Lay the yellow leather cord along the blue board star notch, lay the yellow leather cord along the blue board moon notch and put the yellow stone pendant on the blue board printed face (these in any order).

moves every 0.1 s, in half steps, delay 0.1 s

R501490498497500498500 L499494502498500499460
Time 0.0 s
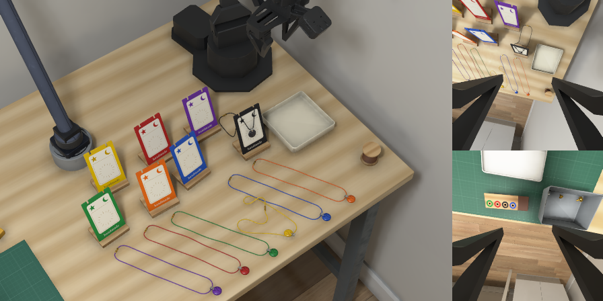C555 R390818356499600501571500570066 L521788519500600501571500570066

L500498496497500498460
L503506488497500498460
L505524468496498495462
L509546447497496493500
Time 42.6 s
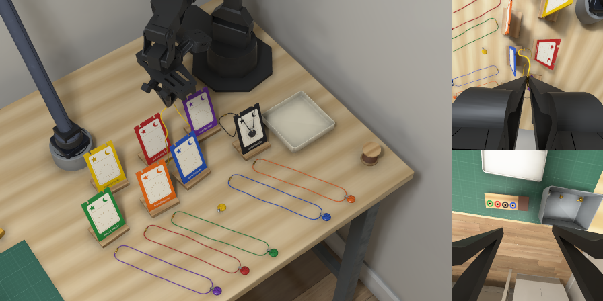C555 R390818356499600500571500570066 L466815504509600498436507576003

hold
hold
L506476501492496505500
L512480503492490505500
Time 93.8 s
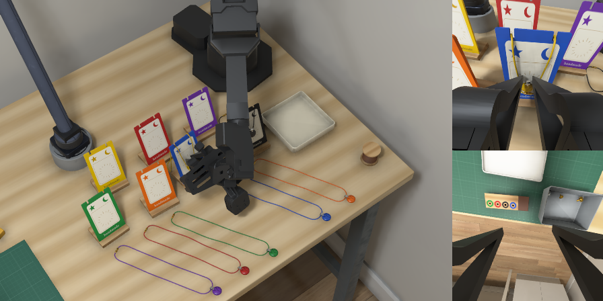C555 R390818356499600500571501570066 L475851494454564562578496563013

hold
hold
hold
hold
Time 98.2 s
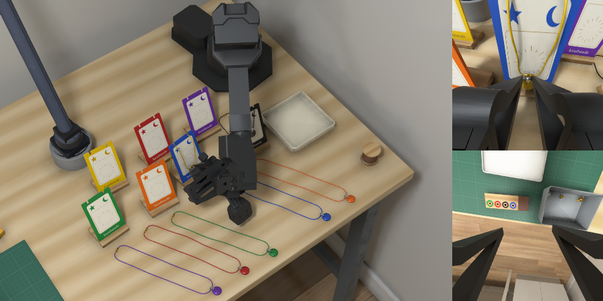C555 R390818356499600500571501570066 L477858492454563562579497562013

hold
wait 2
L497470493490500501487
hold
hold
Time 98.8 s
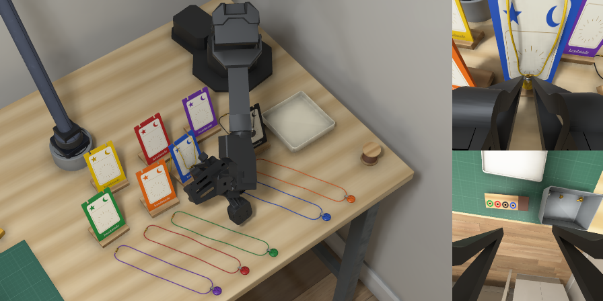C555 R390818356499600500571501570066 L477858492454563562579497562005

hold
hold
hold
L504480486494500499500
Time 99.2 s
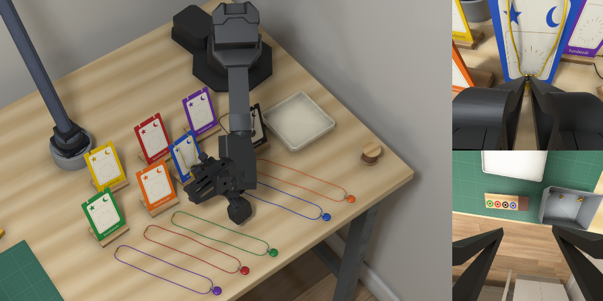C555 R390818356499600500571501570066 L477858492454563562579497562004

L510488480
L515484474497500498500
L520476475
L511454486497500501500
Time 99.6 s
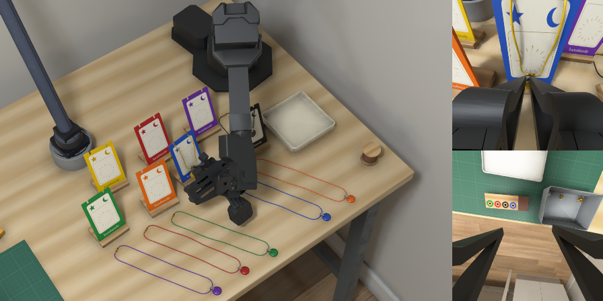C555 R390818356499600500571501570066 L478857490455564562579497561004

L500432496495500501500
L492420505
L487410506
L483418509488500500500
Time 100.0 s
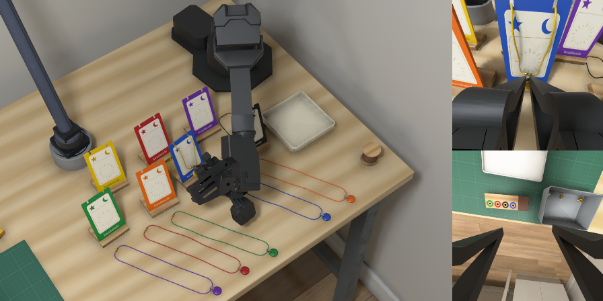C555 R390818356499600500571501570066 L478853490454563563579496562004

L482436510488500500500
L484456511
L485470510490500501500
L488478504
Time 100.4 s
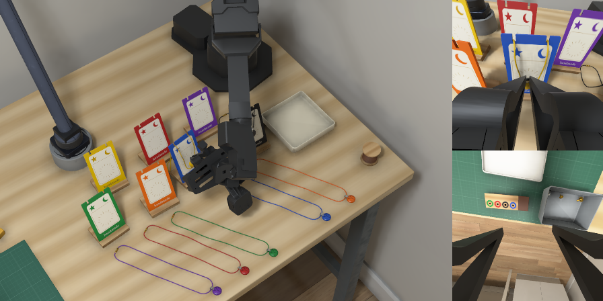C555 R390818356499600500571501570066 L476847492455564562579496562004

L491480504
hold
hold
hold
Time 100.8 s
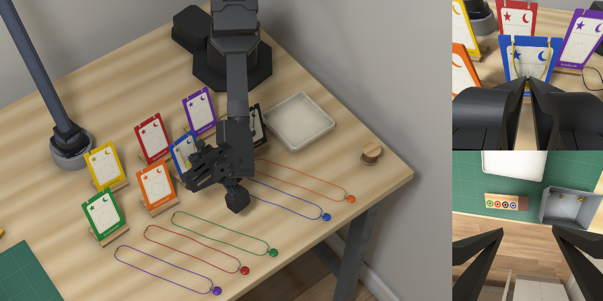C555 R390818356499600500571501570066 L476849494454564562579496562004

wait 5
L495472497
L495476497
L494478499
L494480499
L494480499490500501500
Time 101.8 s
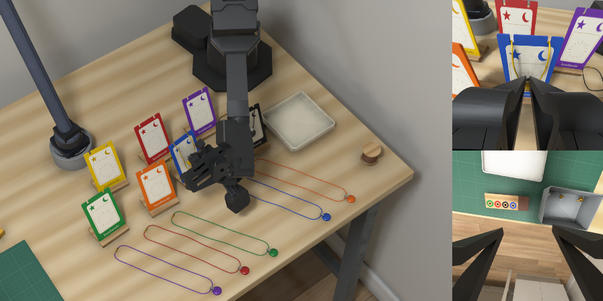C555 R390818356499600500571501570066 L475849494454564562579496562004

L494480499
hold
L495476497490500501500
hold
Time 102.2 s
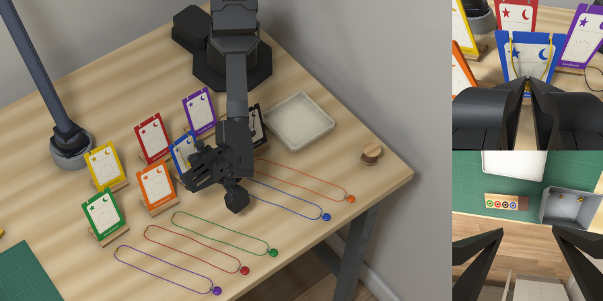C555 R390818356499600500571501570066 L475850494454564562578496562004

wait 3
L496472495490500501500
hold
hold
L498472496
L499474495490498501500
L499476495
L499476495487498502500
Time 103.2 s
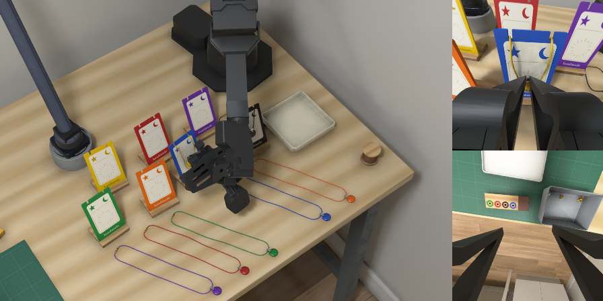C555 R390818356499600500571501570066 L475851494454564561578497562004

L500476496
hold
L501474494
hold
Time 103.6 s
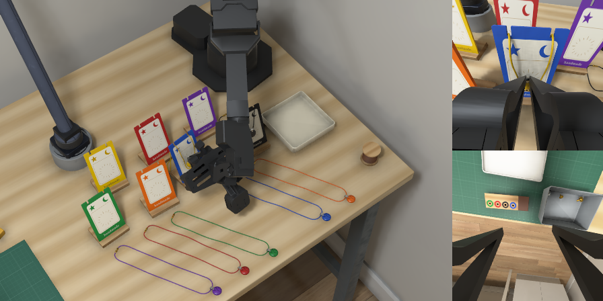C555 R390818356499600500571501570066 L475851494454565560578498562004

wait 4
L501470494
L501468494
L502466492488498500500
hold
hold
hold
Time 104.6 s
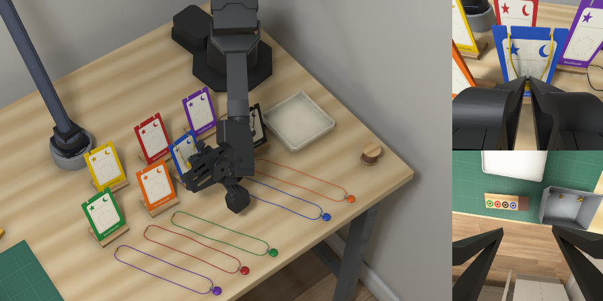C555 R390818356499600500571501570066 L475851494454565560578498563004

hold
hold
hold
L502472492488498500500
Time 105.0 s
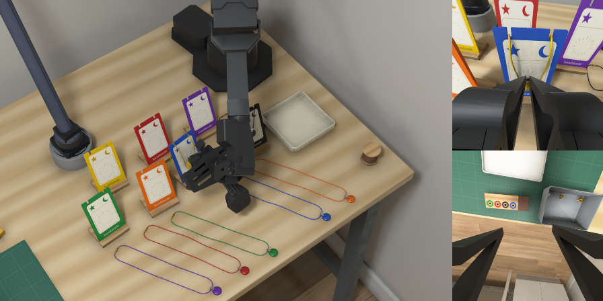C555 R390818356499600500571501570066 L475851494454565560578498563004

hold
L502474492
hold
hold
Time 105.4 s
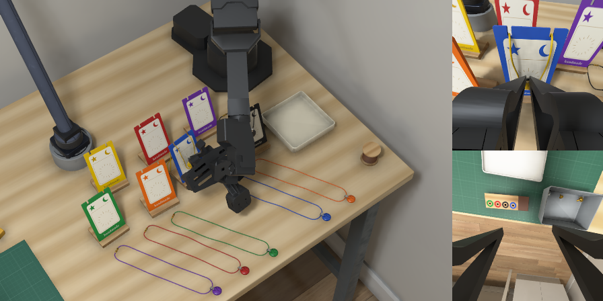C555 R390818356499600500571501570066 L475851494453566559577499563004

hold
hold
hold
hold
L500474496
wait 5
L500474496
hold
hold
L500474496
L500474496493498500500
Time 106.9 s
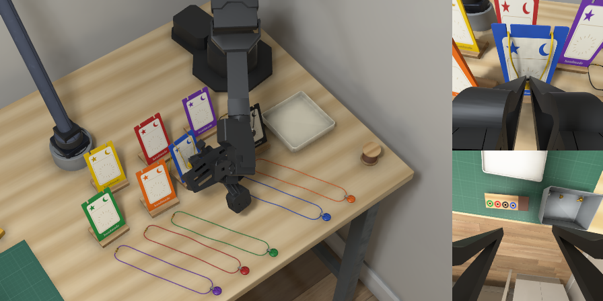C555 R390818356499600500571501570066 L475851494453566559577499563004

hold
hold
hold
hold
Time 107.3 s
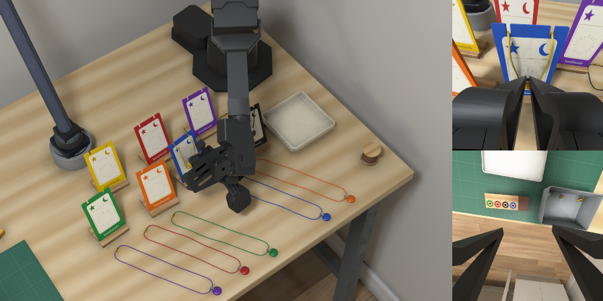C555 R390818356499600500571501570066 L475851494453566559577498563004

hold
L499472495492498502500
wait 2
L498472496
hold
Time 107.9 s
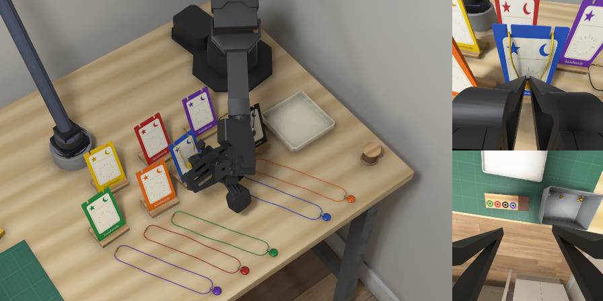C555 R390818356499600500571501570066 L475851494453566559577499564004

hold
hold
hold
hold
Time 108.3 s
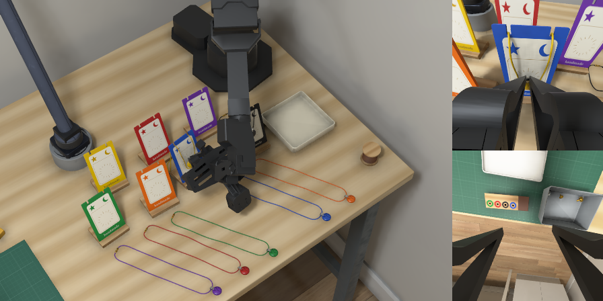C555 R390818356499600500571501570066 L475851494453566559577499564004

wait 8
L497474493490498501500
L498476492
hold
L500476493490498501500
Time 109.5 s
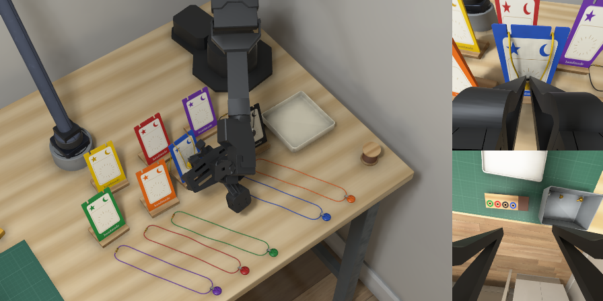C555 R390818356499600500571501570066 L475852494452566558577499564004

hold
hold
hold
hold
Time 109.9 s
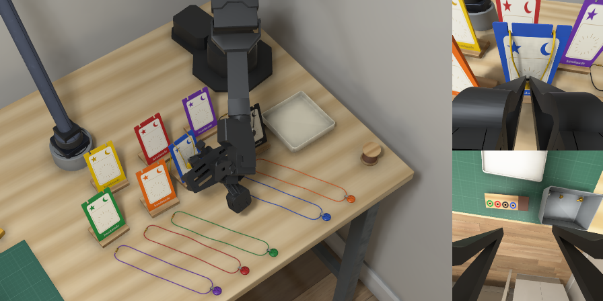C555 R390818356499600500571501570066 L475852494452566558577499564004

hold
hold
hold
L500472496
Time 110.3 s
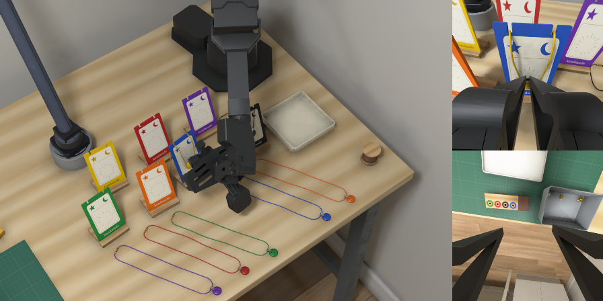C555 R390818356499600500571501570066 L475852494452566558577499564004

L499472497
hold
L499470497
L499470497
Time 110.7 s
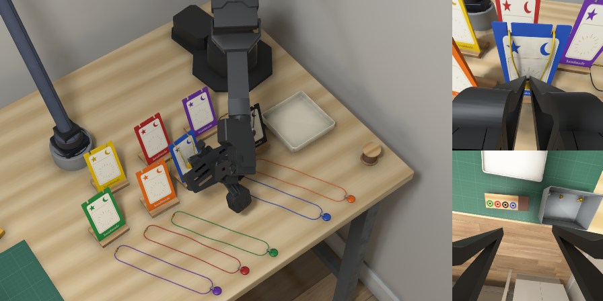C555 R390818356499600500571501570066 L475852494452566558577499564004

hold
hold
hold
hold
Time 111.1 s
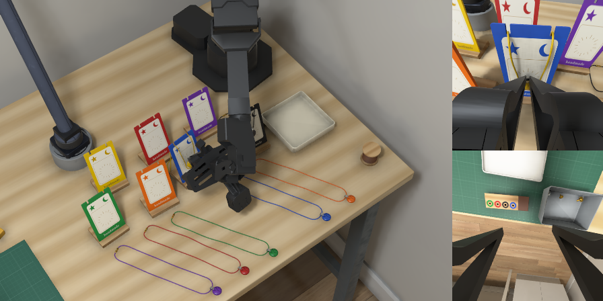C555 R390818356499600500571501570066 L475852494452566558577499564004

hold
hold
hold
hold
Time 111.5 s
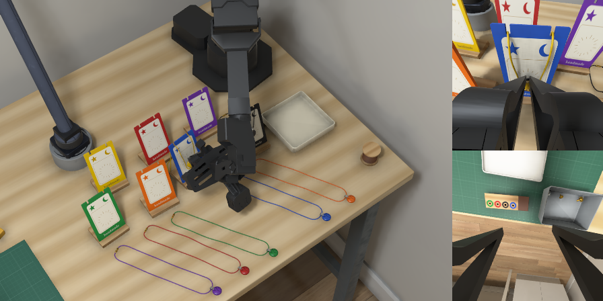C555 R390818356499600500571501570066 L475852494452566558577499564004

L500472493
L500474493
hold
L501476491490498501500
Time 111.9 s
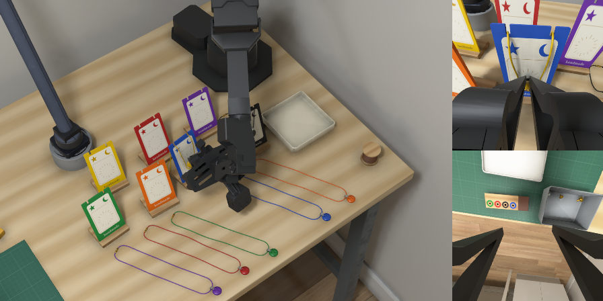C555 R390818356499600500571501570066 L475852494452566558577499564004

L499476490
hold
hold
hold
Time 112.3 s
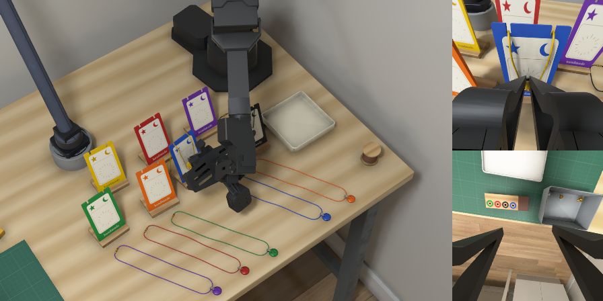C555 R390818356499600500571501570066 L475852494452566558576499565004

hold
L501474491490498501500
hold
L502474489
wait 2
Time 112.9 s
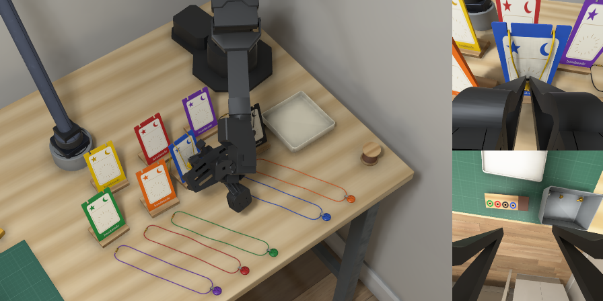C555 R390818356499600500571501570066 L475852494452566557576499565004

hold
L500472493
L500470493
L499470495
L499468497
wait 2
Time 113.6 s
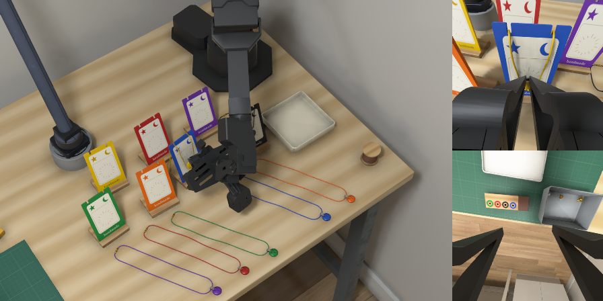C555 R390818356499600500571501570066 L475852494452566557576500565004

hold
hold
hold
hold
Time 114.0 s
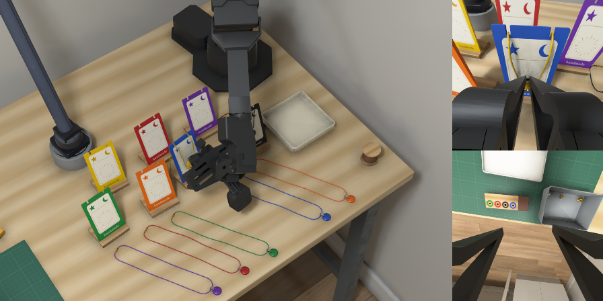C555 R390818356499600500571501570066 L475851494452566557576500565004

hold
L500470493
hold
L501470491
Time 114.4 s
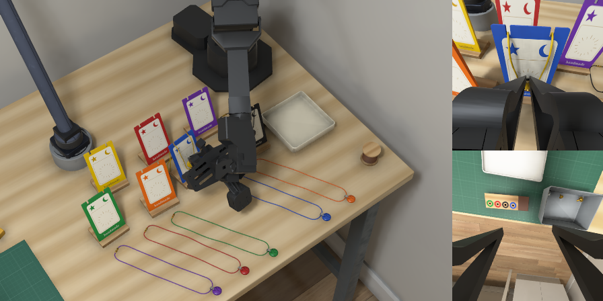C555 R390818356499600500571501570066 L475851494452566557576500565004

hold
hold
hold
hold
L501468491
L501466491488500500500
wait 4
